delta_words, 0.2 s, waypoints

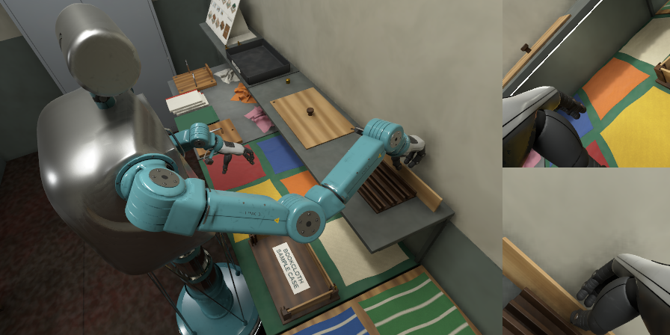R 364 671 586, 12 99 5, 92 -12 37, 16, tips 15 31 125, 21 62 125, 4 63 126. L -155 840 790, 0 100 0, -94 0 -35, 96, tips 15 12 123, 21 -106 124, 4 -106 125. Base. Camera 1064, -9 73 68, 99 12 0

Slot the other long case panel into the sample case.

R down 16 near 1 tipaway 0 open 1t500499500i500500501 L right 0 B499500500
